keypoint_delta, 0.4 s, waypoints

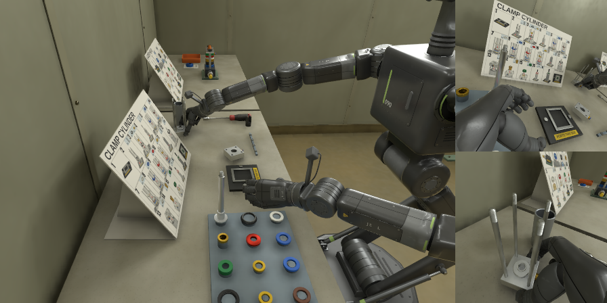R -178 600 1149, -48 86 -16, -32 0 95, 58, tips 15 7 125, 24 79 126, 6 81 126, -10 40 66, -21 39 60. L 114 527 676, -7 53 84, 100 0 8, 60, tips 15 -9 125, 21 -84 125, 4 -84 125, -12 -85 122, -27 -87 109. Base. Camera 614, 1 53 85, 100 -2 0

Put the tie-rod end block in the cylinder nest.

R500500499494500519506500482t502533495i499482497m500484496r500500497l501500497 L500500500496500499505500500t500500500i500501500m500500500r500500500 B500500500
